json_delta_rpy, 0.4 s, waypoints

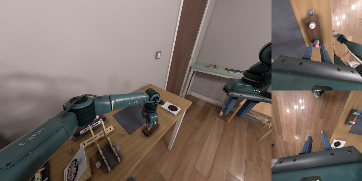R 350 -373 300, 1 0 -100, 42 91 1, 31. L 484 -97 81, 0 0 -100, -97 -25 0, 26. Base. Camera 119 -4 542, 86 -3 -52, -4 -100 0

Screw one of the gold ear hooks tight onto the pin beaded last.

{"right": {"grip": 0.29}, "left": {"position": {"x": 0.5, "y": 1.5, "z": 11.5}, "rotation": {"roll": 0.0, "pitch": 0.0, "yaw": -0.3}}}
